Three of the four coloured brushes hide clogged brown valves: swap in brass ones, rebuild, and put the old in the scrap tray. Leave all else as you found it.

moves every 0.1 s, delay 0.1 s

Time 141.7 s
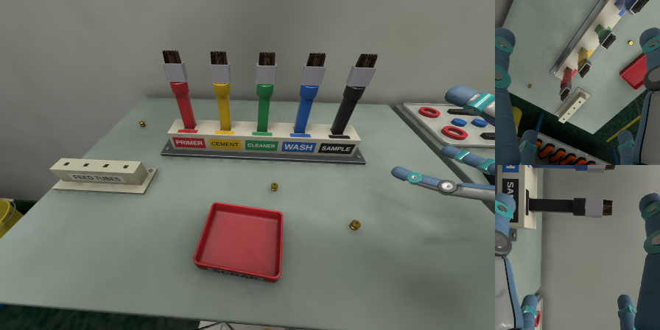C546 R561530296460505591563429532126t500427623i572500623m500572623r428500623e607532179 L497483339501600499598499478126t500573623i573500623m500427623r427500623e434422303 E512546

Rt500512500i489500500m500489500r511500500 L514499493500503500500t500488500i488500500m500512500r512500500
Ri488500500m500488500r512500500 L516499491500510500500t500488500i488500500m500512500r512500500
Rt500510499i489500499m500489499r511500499 L513499494500516500500t500490500i489500500m500511500r511500500
Rt500507499i490500499m500490499r510500499 L510500497500518500500t500493500i489500500m500511500r511500500
R499499500t500506500i489500500m500489500r511500500 L510500495500518500500t500494500i489500500m500511500r511500500
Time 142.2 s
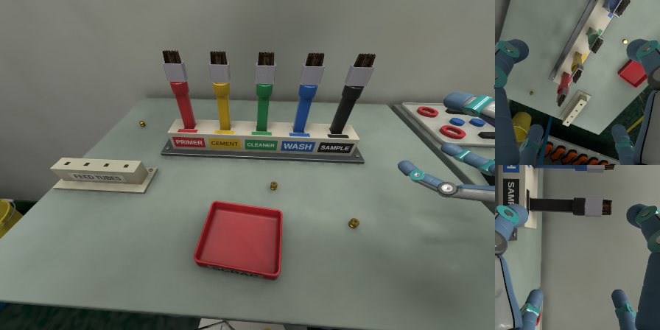C546 R561530296460505592563429532107t500439623i560500623m500560623r440500623e607532179 L503483337501600499594499465107t500560623i560500623m500440623r440500623e439423303 E512546

Rt500505500i488500500m500488500r512500500 L511500493500518500500t500495500i489500500m500511500r511500500
Rt500505500i488500500m500488500r512500500 L511500494500518500500t500495500i489500500m500511500r511500500
Rt500507500i490500500m500490500r510500500 L511501495500518500500t500493500i489500500m500511500r511500500
Rt500508500i495500500m500495500r505500500 L511502495500518500500t500492500i488500500m500512500r512500500
Rt500509500i496500500m500496500r504500500 L511502494500518500500t500491500i488500500m500512500r512500500
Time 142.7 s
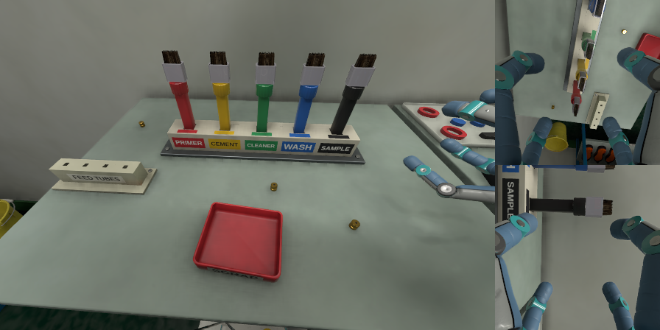C546 R560531296460505591563429532083t500448623i544500623m500544623r456500623e607532179 L509484334500600499576499436083t500552624i545500624m500455624r455500624e443426304 E512546

Rt500505500i499500500m500499500r501500500 L511502494500518500500t500491500i488500500m500512500r512500500
Rt500508499i484500497m500484497r516500497 L511503495500518500500t500491500i494500500m500506500r506500500
Rt500503500i499500500m500499500r501500500 L511504495500519500500t500488500i495500500m500506500r505500500
Rt500511498i486500497m500486497r514500497 L510504495500518500500t500493499i498500499m500502499r502500499e508503499
Rt500500501i506500501m500506501r494500501 L510505495500518500500t500490497i483500494m500517494r517500494
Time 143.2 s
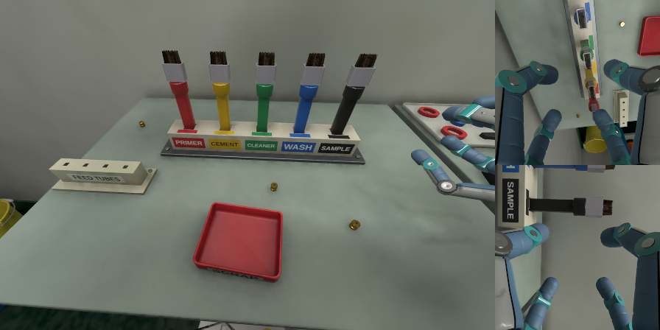C546 R560531296460505592563429532061t500459623i534500622m500534622r466500622e607532179 L515486332500600499550499413056t500538624i532500624m500468624r468500624e448429305 E512546

Ri506500501m500506501r494500501 L510505495501518500500t500496500i499500500m500501500r501500500
L510507495500519500500t500491498i489500497m500511497r511500497
Rt500498500 L509507496500519500500t500481493i479500490m500521490r521500490
L508507496500518500500t500500501i505500501m500495501r495500501
L507508495500518500500
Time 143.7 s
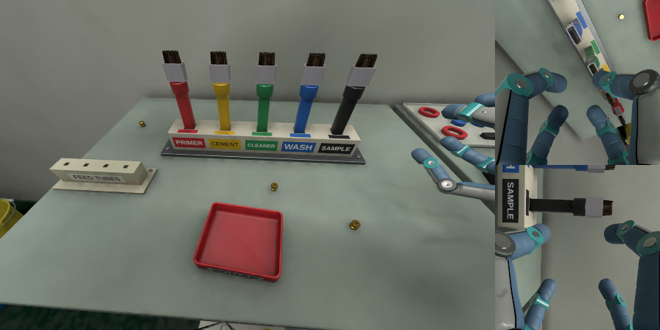C546 R560530296460505592563429532067t500460623i540500623m500540623r460500623e607532179 L521490329500600500517500401028t500523621i518500620m500482620r482500620e452432305 E512546

L506509496500518500500i517500506m500483506r483500506
L506509497500518500500
L505509497500518500500
L504510498500518500500t500501500
L504511498500518500500
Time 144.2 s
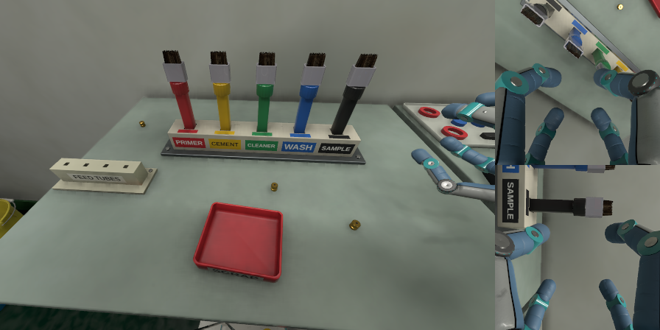C546 R560530296460505591563429532068t500459623i541500623m500541623r459500623e607532179 L524495328500600500482500402044t500529623i529500623m500471623r471500623e455437306 E512546

L503511498500518500500
L503511498500519500500
L502511498500519500500
L501511499500517500500
L501512499500513500500
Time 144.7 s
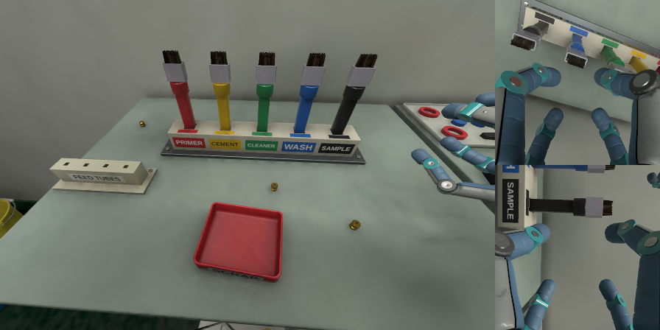C546 R560530296460505591563429532068t500459623i541500623m500541623r459500623e607532179 L526502327500600500450500414045t500529623i529500623m500471623r471500623e457442307 E512546

L500512499500508500500
L500508499500504500500e501501500
Le501498499
L500498499
hold
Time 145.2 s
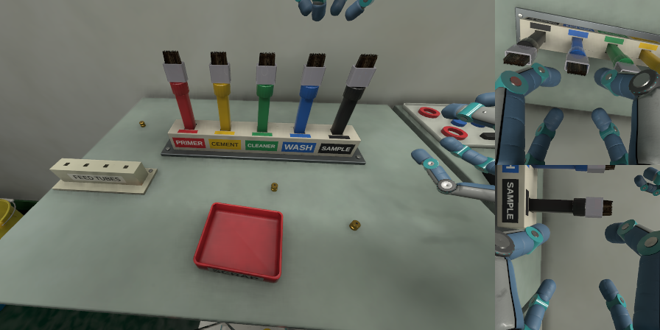C546 R560531296460505591563429532068t500459623i541500623m500541623r459500623e607532179 L526507327500600500438500422045t500529623i529500623m500471623r471500623e457444307 E512546

L499500500t500499500
L500509499t500494498i492500498m500508498r508500498
L500519498t500498500i498500500m500502500r502500500
L500525498t500493498i490500497m500510497r510500497
L500527499t500502501i502500501m500498501r498500501
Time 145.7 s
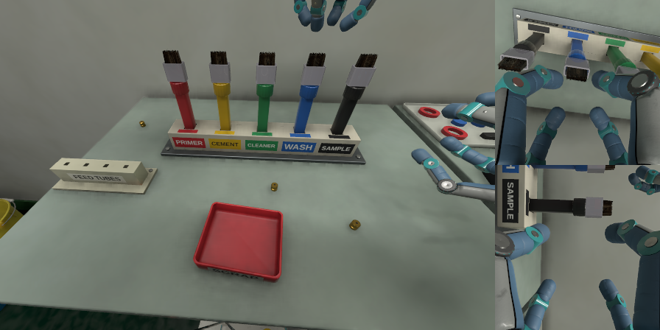C546 R560530296460505591563429532068t500459623i541500623m500541623r459500623e607532179 L526511327500600500438500422037t500526622i525500622m500475622r475500622e457446308 E512546

L500527499
L500527499
L500526499
L500523499
L500518500501500500500
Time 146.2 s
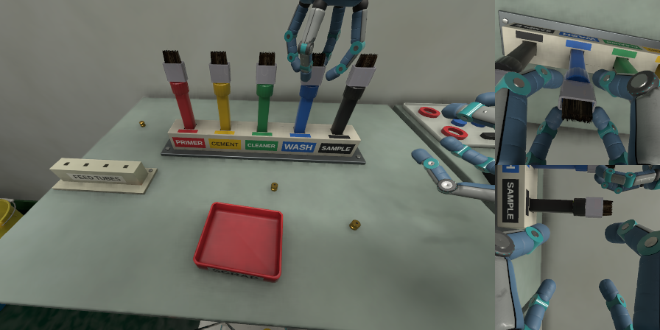C546 R560530296460505591563429532068t500459623i541500623m500541623r459500623e607532179 L526527326500600500438500421040t500527623i527500623m500473623r473500623e458455309 E512546

L500513500
L500505499
hold
hold
hold
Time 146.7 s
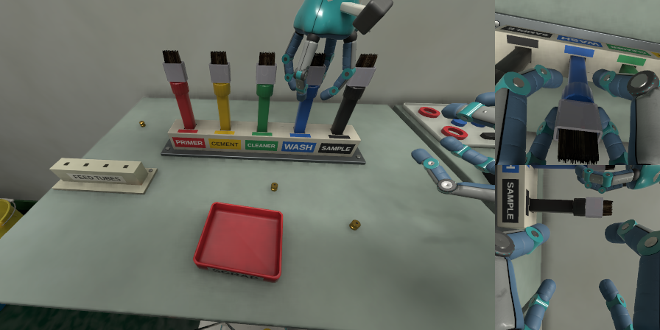C546 R560530296460505591563429532068t500459623i541500623m500541623r459500623e607532179 L526533326500600500438500421041t500527623i527500623m500473623r473500623e459458309 E512546

hold
hold
hold
L500497499
hold
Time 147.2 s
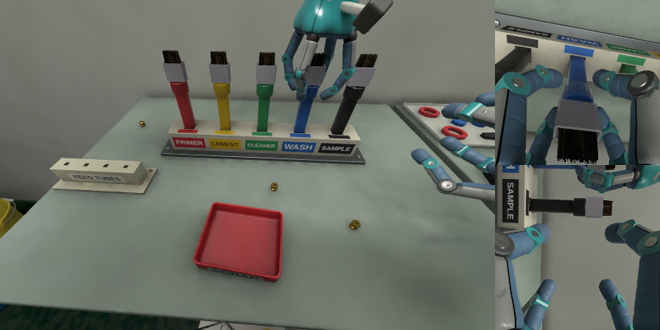C546 R560530296460505591563429532068t500459623i541500623m500541623r459500623e607532179 L526533326500600500438500421041t500527623i527500623m500473623r473500623e459458309 E512546

hold
hold
L500500500t500495500i495500500m500505500r505500500
hold
Lt500495500i495500500m500505500r505500500
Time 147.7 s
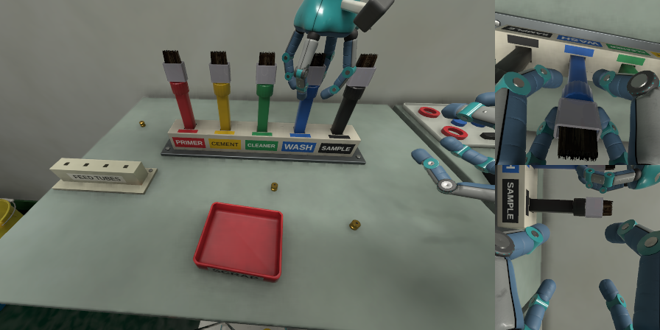C546 R560530296460505591563429532068t500459623i541500623m500541623r459500623e607532179 L526533326500600500438500421040t500527623i526500623m500474623r474500623e459458309 E512546

Lt500495500i495500500m500505500r505500500
Lt500495500i495500500m500505500r505500500
Lt500495500i495500500m500505500r505500500
Lt500495500i495500500m500505500r503500500
L500499500500496500500t500494497i492500496m500509496r509500496
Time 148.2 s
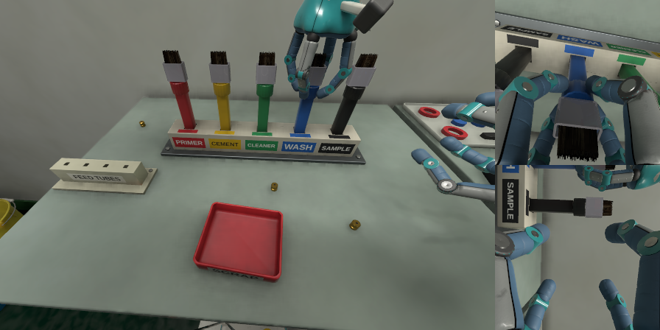C546 R560530296460505591563429532068t500459623i541500623m500541623r459500623e607532179 L526533326500600500438500421025t500519623i520500624m500480624r480500624e459458309 E512546

L499499500500477500500t500483490i475500485m500526485r526500485
L499499500500456500500t500473481i462500470m500538469r538500470
L500498499501447499500t500470478i460500465m500541464r540500465e503491498
L500498499501445499500t500471478i461500466m500540465
L500497499501444499500
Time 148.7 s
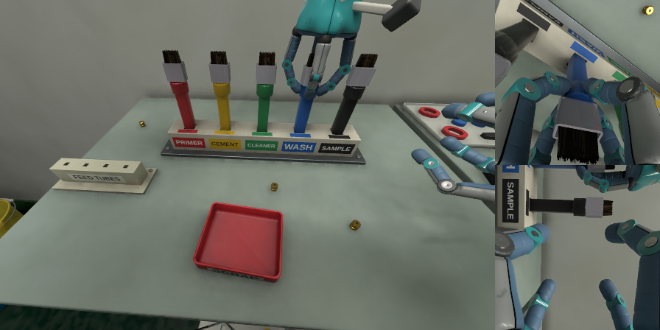C546 R560530296460505591563429532068t500459623i541500623m500541623r459500623e607532178 L526533326500600500487500401020t500516622i517500622m500482623r483500622e460456309 E512546

L500497500500443500500t500472479r539500467
L500498499500443500500
L500498499501444499500
L499498499501444499500
L499498499501445500500
